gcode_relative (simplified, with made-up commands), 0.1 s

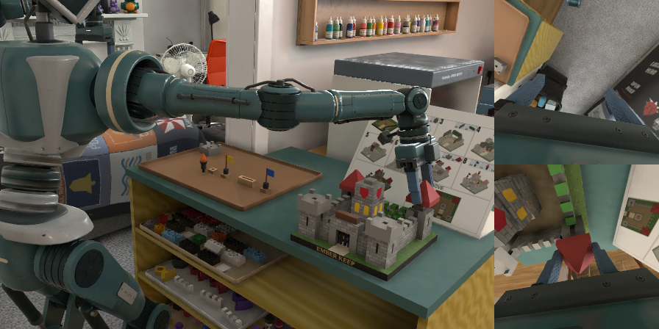R 241 -827 914, -10 -26 -96, 93 -36 0, 54. L 478 233 1102, 0 0 -100, 0 100 0, 110. Base. Camera -820 -830 1322, 88 35 -33, 38 -93 2

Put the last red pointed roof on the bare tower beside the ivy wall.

T1 G91 G1 X0.2 Y0.3 Z-2.0 A0.2 B-0.1 C-0.3 S47.5
